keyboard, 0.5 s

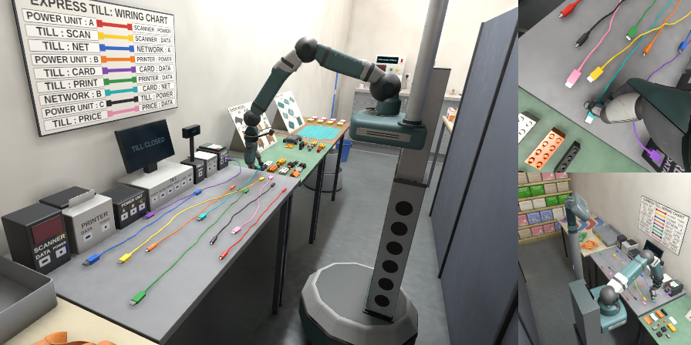R 11 511 1405, 27 80 54, -37 60 -71, 0, tips 49 46 118, 21 47 121, 5 36 70. Base. Camera 1343, 2 36 93, 100 -5 0

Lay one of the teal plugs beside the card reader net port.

> d25 r27 w60 q8 j1
